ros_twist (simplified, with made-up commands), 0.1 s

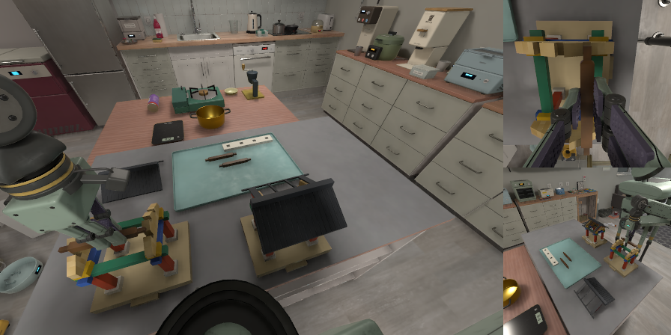R 455 177 1021, 0 1 -100, -100 1 0, 13. Base. Camera 234 -25 1337, 68 -21 -70, -30 -95 0

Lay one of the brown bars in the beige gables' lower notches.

twist: {linear: {x: 0.000, y: 0.000, z: -0.022}, angular: {x: 0.00, y: 0.00, z: 0.00}}
gripper: {position: 0.007}
cmd_vel: {linear: {x: 0.000, y: 0.000}, angular: {z: 0.00}}
